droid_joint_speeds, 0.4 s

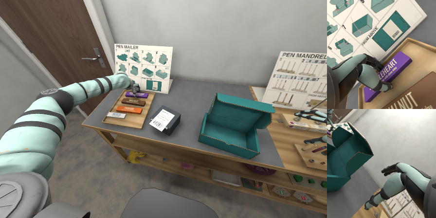R joints 17 28 42 117 100 -96 -1, 470 -401 1004, 53 25 -81, 73 34 58, 81, tips 13 -10 103, 18 89 104, 4 89 106. L joints 73 60 -75 64 83 -48 46, 673 359 863, 0 0 -100, -100 -6 0, 44, tips 13 -11 105, 17 -68 105, 4 -68 106. Torso joints 230. Base. Camera 148 20 1353, 65 19 -74, 24 -97 -3

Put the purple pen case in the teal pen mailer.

[0.00, 0.00, 0.00, 0.00, 0.00, 0.00, 0.00, 0.00, 0.000, 0.000, 0.000, 0.000, 0.000, 0.000, 0.000, 0.000, 0.000, 0.00, 0.00, 0.00, 0.01, 0.00, 0.00, 0.01, 0.59, 0.000, -0.013, 0.000, 0.000, 0.016, 0.000, 0.000, 0.019, 0.002, 0.000, 0.000, 0.000, 0.000]
